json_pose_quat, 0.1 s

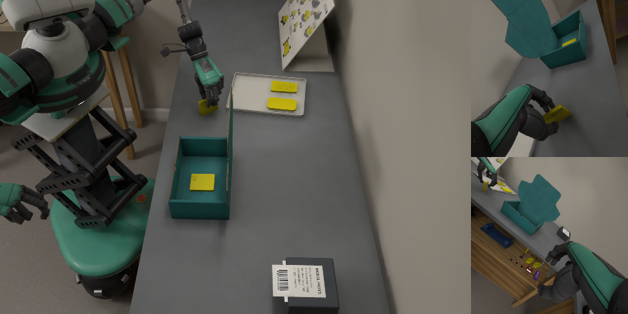R 361 -424 167, 20 15 -97, 80 54 25, 48, tips 15 15 124, 24 78 125, 6 78 125, -10 40 66, -22 39 59. L 421 225 54, 2 -1 -100, -89 46 -2, 25, tips 15 -27 124, 24 -67 126, 7 -67 125, -10 -40 66, -21 -39 60. Base. Camera 1050 -688 973, -34 59 -73, 87 49 -1
{"right": {"position": [0.361, -0.424, 0.167], "rotation": [0.052, 0.464, 0.877, 0.114], "gripper": 0.048, "thumb": [0.015, 0.015, 0.124], "index": [0.024, 0.078, 0.125], "middle": [0.006, 0.078, 0.125], "ring": [-0.010, 0.040, 0.066], "little": [-0.022, 0.039, 0.059]}, "left": {"position": [0.421, 0.225, 0.054], "rotation": [0.007, -0.519, 0.855, -0.010], "gripper": 0.025, "thumb": [0.015, -0.027, 0.124], "index": [0.024, -0.067, 0.126], "middle": [0.007, -0.067, 0.125], "ring": [-0.010, -0.040, 0.066], "little": [-0.021, -0.039, 0.060]}, "base": [0.000, 0.000, 0.000]}

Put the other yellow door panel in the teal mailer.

{"right": {"little": [-0.021, 0.039, 0.059]}, "left": {"position": [0.421, 0.224, 0.052], "gripper": 0.023, "thumb": [0.015, -0.028, 0.125], "index": [0.024, -0.065, 0.126], "middle": [0.006, -0.067, 0.125]}}
